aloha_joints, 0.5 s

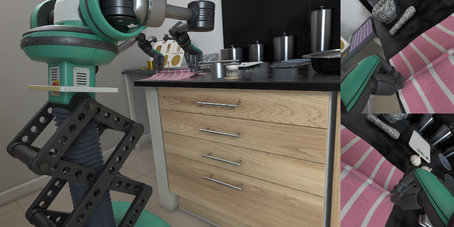R joints 93 18 -87 80 -131 74 -112, 636 4 857, -1 -1 -100, 100 -2 -1, 0, tips 16 39 125, 22 53 126, 4 50 125, -12 47 122, -28 49 109. L joints 53 35 -25 91 36 -80 20, 642 260 858, -1 -2 -100, -100 3 1, 0, tips 15 -40 125, 22 -52 126, 4 -50 125, -12 -47 122, -28 -49 110. Torso joints 186. Base. Camera -387 -826 955, 68 69 -24, 69 -72 -11
[0.923, 0.619, -0.440, 1.583, 0.630, -1.403, 0.351, 0.00, 0.015, -0.040, 0.125, 0.022, -0.052, 0.126, 0.004, -0.050, 0.125, -0.012, -0.047, 0.122, -0.028, -0.049, 0.110, 1.629, 0.308, -1.513, 1.388, -2.294, 1.295, -1.956, 0.00, 0.016, 0.039, 0.125, 0.022, 0.053, 0.126, 0.004, 0.050, 0.125, -0.012, 0.047, 0.122, -0.028, 0.049, 0.109, 0.186, 0.000, 0.000, 0.000]

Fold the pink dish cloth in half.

[1.147, 0.567, -0.440, 1.484, 0.663, -1.552, 0.305, 0.00, 0.016, -0.058, 0.119, 0.020, -0.042, 0.123, 0.004, -0.046, 0.123, -0.012, -0.047, 0.122, -0.028, -0.049, 0.110, 1.761, 0.265, -1.437, 1.284, -2.172, 1.375, -2.083, 0.00, 0.016, 0.058, 0.119, 0.021, 0.043, 0.122, 0.005, 0.046, 0.123, -0.012, 0.047, 0.122, -0.028, 0.050, 0.109, 0.187, 0.000, 0.000, 0.000]
